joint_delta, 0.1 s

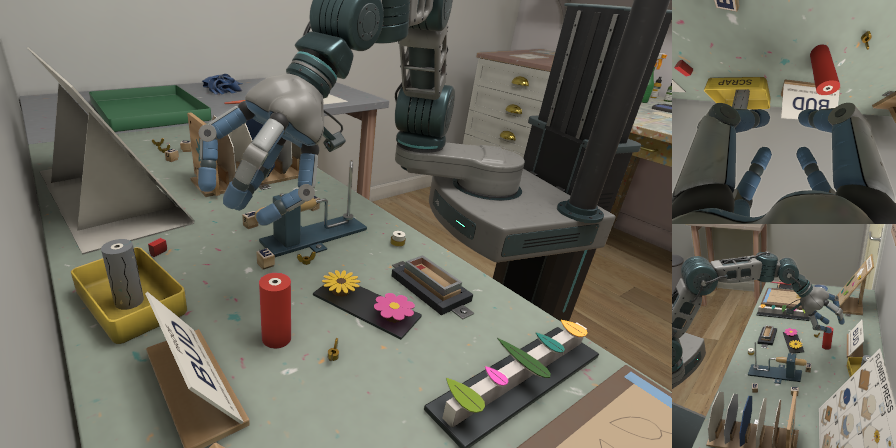R joints 29 -79 26 75 18 38 -39, 653 314 176, 59 31 -75, 15 87 47, 58, tips 0 -39 157, 39 0 157, 0 39 157, -39 0 157. Torso joints 458. Camera 688 820 411, -27 -84 -48, -96 28 4

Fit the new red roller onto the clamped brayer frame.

R542407488564502440519501t500499500i501500500m500500500r500500500 T498
